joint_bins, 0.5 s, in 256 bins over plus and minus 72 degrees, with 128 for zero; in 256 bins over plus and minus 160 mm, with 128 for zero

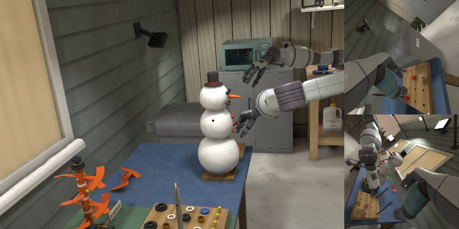R joints 51 67 -30 100 116 -45 -63, 718 -344 355, 46 32 -83, 33 80 49, 78, tips 21 9 153, 30 107 154, 6 107 154. L joints 94 19 -108 93 22 -48 45, 764 -122 116, 47 19 -86, -55 83 -12, 17, tips 21 -32 154, 23 -85 155, 9 -54 93. Torso joints 534. Base. Camera 484 1828 914, 31 -90 -32, -95 -30 -10

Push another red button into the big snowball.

128 128 128 128 128 128 128 167 128 128 128 128 128 128 128 128 128 128 113 125 91 181 146 102 38 128 128 128 128 128 128 128 128 128 129 128 128 128
